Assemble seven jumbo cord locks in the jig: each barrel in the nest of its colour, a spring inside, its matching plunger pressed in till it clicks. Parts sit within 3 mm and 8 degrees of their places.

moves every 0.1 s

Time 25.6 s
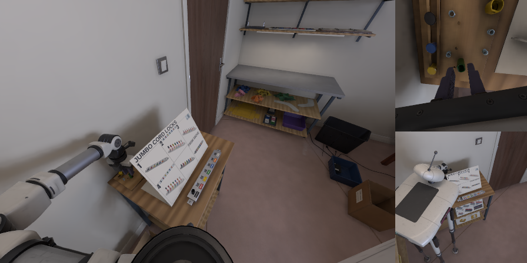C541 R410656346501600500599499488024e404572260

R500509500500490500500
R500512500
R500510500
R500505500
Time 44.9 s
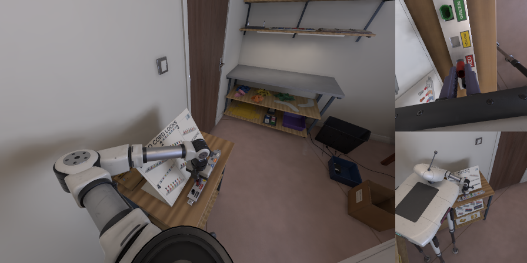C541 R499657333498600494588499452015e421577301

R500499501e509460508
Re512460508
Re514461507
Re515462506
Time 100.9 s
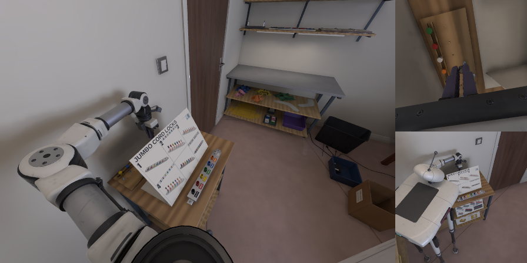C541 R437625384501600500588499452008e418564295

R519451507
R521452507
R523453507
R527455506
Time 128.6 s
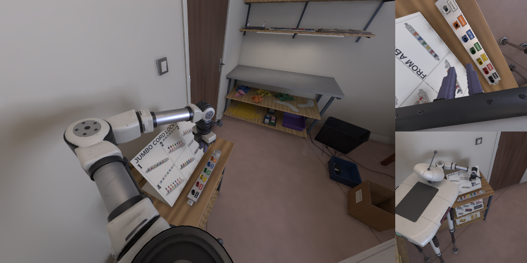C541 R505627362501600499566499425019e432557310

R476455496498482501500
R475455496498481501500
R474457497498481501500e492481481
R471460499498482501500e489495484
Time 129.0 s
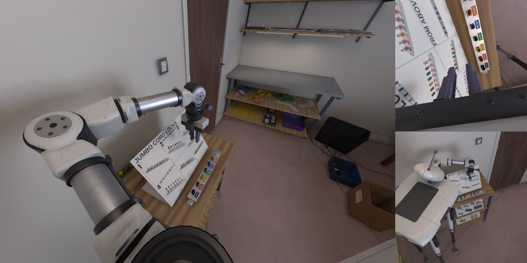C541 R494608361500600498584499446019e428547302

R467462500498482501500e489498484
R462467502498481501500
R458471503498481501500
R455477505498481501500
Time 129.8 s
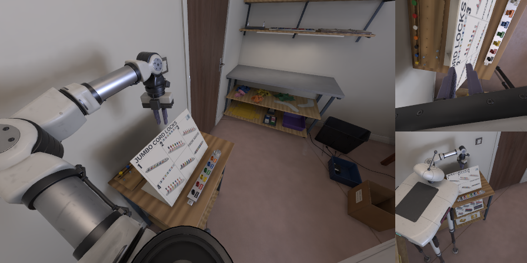C541 R458588365502600493600498497019e421542289

R450506508498481500500
R453514506498482500500
R456522504499482501500
R463531499499481501500
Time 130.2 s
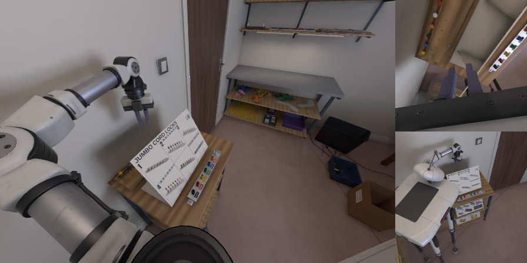C541 R438594368504599491597499525019e418545286

R471538494499481500500
R481544490498482500500
R489547488498482500500
R494548486499481500500
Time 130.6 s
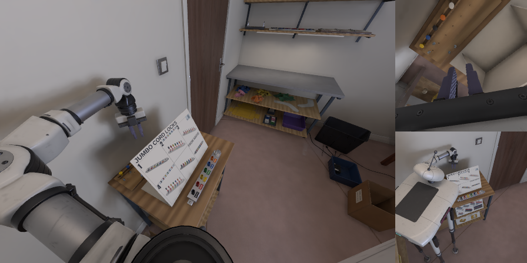C541 R430611364507599489587499550019e414553282

R497548486499481499500
R498548486499482499500
R499549487499483499500
R498550488499485500500
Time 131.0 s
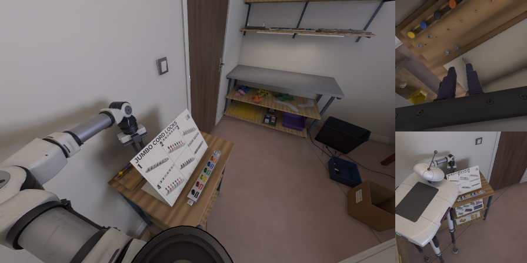C541 R429632358511599490570499571019e409561276

R498549490499489500500
R499547493500494500500
R500544495
R500536497
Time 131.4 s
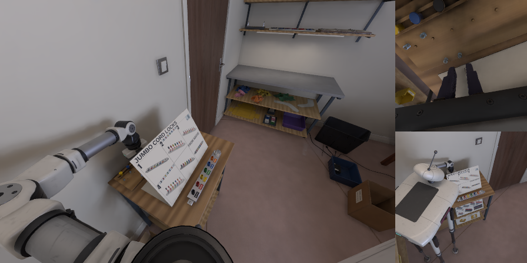C541 R428652355512599491562499578019e408570275

R500526498
R500514500
hold
R500500500
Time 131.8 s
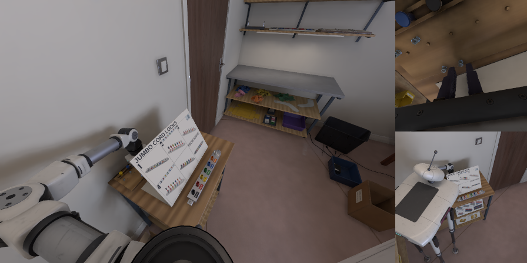C541 R429659355512599491562499578019e408574276

hold
R500501500
R499505501
R499509501
R500510501
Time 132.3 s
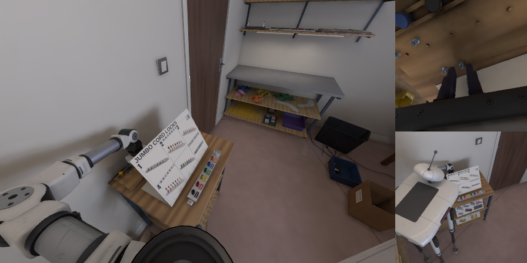C541 R428661355512599491562499578019e408575276

R500509500
R500506500
R500504500
hold
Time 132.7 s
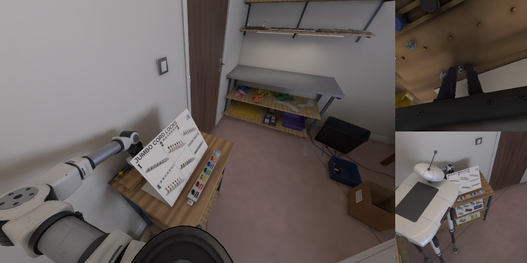C541 R428664355512599491562499578019e408577276

hold
R500500500500500500481
hold
hold
hold
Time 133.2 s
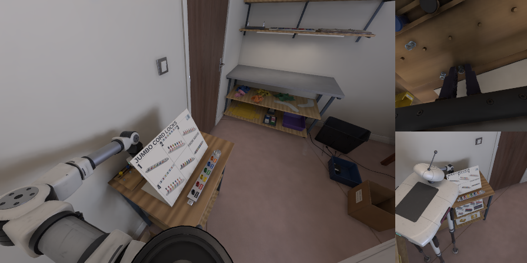C541 R428664355512599491562499578015e408577276

hold
hold
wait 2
R500489500
R500476500
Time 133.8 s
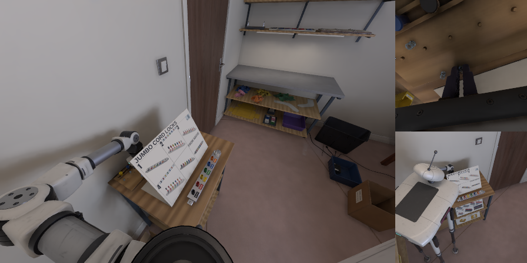C541 R428662355512599491562499578008e408576276

R500462500
R500454501e500479496
R501448503e501477496
R503446505
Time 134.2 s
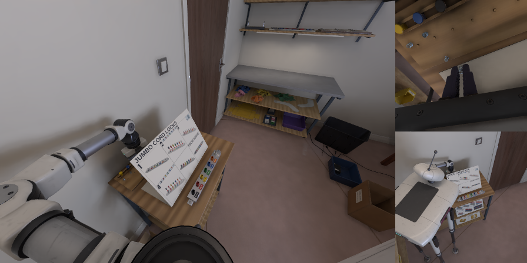C541 R428644356512599491562499578008e408567274

R504445508500504500500
R505444510500508499500
R506444511500512499500
R506445511500515500500
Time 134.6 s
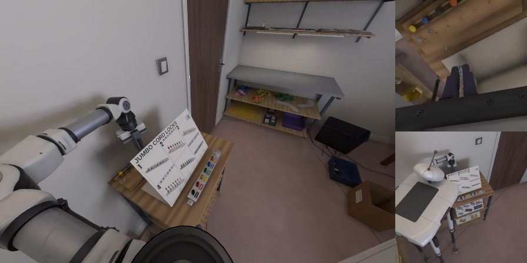C541 R430621359512599490570499571008e410556277

R510446511500516500500
R515448510499516500500
R525454505499517500500
R536462500500517500500
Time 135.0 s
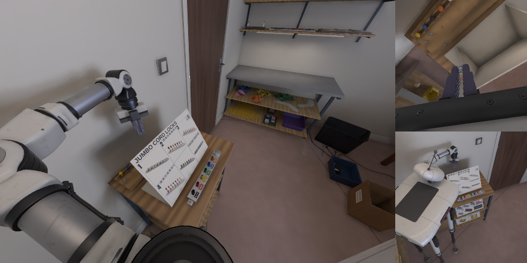C541 R436599363508599487585499553008e416547282

R546475495500517500500
R551489491500516500500
R554504489500516499500
R553514489500516499500
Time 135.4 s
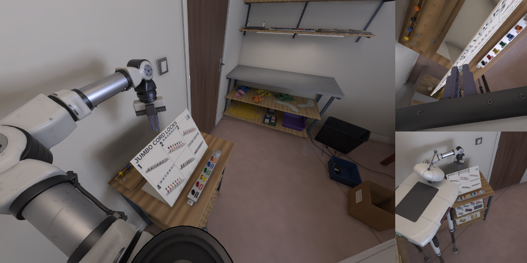C541 R457593360505599486595499530008e419543285

R550523490500517500500
R547530492500517500500
R543537494500516499500
R540541496500516499500
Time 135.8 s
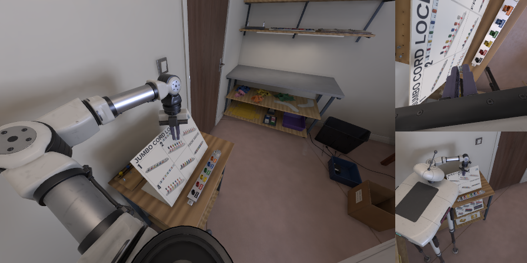C541 R477605356502599485600499506008e422547293

R538543496500517500500
R536544497500517500500
R534545497501516500500
R533546498501516500500
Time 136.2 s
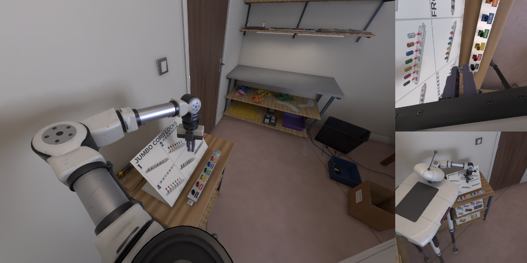C541 R492624354498599485598499482008e426555304

R533546498500513500500e516527526
R533546498500509500500
R528546498501505500500
R523543498
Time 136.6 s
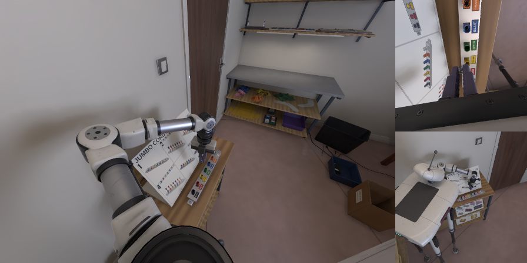C541 R506643353496599486595499468008e434566315

R514537499
R507528500
R502516500
hold
